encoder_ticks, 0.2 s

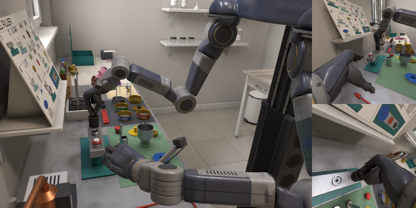R joints 18 25 -16 91 -16 -85 33, 546 -308 171, 1 -3 -100, 79 -61 3, 0, tips 14 42 123, 24 48 125, 5 48 124, -10 40 61, -21 39 55. L joints 59 37 -83 82 104 -53 -44, 470 47 175, -13 -66 -74, -67 61 -43, 96, tips 15 12 123, 21 -106 124, 4 -106 125, -12 -107 122, -28 -104 102. Torso joints 648. Base. Camera 582 623 619, -28 -87 -40, -96 29 5
2251,2337,1862,3087,1868,1086,2428,0,14,42,123,24,48,125,5,48,124,-10,40,61,-21,39,55,2721,2475,1101,2983,3231,1449,1552,96,15,12,123,21,-106,124,4,-106,125,-12,-107,122,-28,-104,102,648,0,0,2048

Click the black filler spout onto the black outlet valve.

2249,2344,1864,3098,1867,1065,2423,0,16,57,118,22,42,122,5,42,121,-10,40,60,-21,40,53,2725,2475,1099,2989,3230,1449,1555,96,15,12,123,21,-106,124,4,-106,125,-12,-107,122,-28,-104,102,648,0,0,2048
